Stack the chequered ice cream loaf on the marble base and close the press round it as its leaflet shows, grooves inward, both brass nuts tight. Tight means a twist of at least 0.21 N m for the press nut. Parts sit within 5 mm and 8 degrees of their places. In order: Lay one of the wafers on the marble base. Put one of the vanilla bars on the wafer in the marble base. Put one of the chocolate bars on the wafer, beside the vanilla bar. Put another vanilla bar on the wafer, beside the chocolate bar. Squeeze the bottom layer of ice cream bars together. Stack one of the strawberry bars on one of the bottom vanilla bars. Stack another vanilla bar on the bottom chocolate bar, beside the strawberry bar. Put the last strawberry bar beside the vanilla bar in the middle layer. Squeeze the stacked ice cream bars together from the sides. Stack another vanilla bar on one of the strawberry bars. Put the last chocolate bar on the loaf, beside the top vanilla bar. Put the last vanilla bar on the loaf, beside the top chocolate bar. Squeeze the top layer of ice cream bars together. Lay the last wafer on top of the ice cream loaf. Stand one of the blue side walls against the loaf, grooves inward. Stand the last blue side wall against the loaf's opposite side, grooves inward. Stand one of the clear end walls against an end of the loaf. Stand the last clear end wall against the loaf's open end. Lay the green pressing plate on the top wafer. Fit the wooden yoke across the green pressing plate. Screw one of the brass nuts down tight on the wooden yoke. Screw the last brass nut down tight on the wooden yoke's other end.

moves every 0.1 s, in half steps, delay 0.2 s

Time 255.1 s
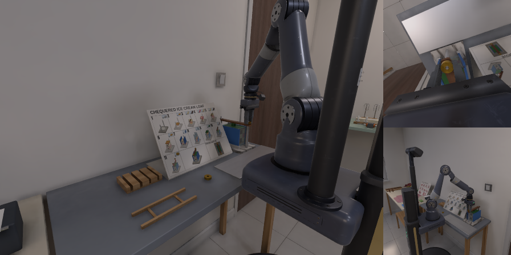C515 R581556488500600500424500436029e589442425

R500498498500502500509
hold
R502500500
hold
hold
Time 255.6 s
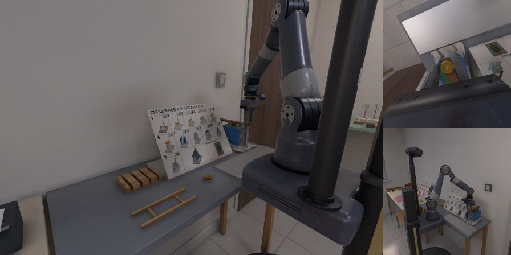C515 R581556488500600500423500436038e589442425

hold
R500486498
R498474498500498500500
R495470493500494500500
R490474486500488500510
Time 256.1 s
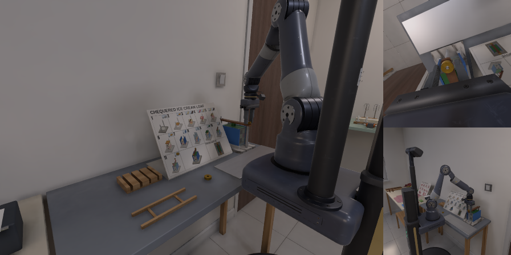C515 R581554488500600500423500436038e589442423

R472482463500468500500
R452492435500446500500
R435502416500428500500
R429512407500420502500
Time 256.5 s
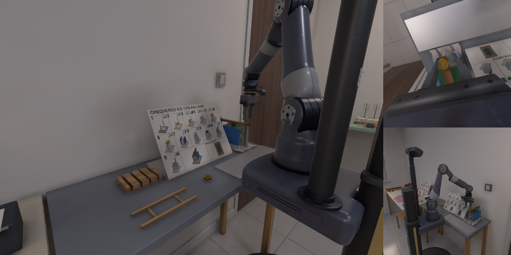C515 R575550480500600500441500419048e588439415

R427522402498416502500
R427530404498416502500
R427538406500418502500
R430544409500422502500
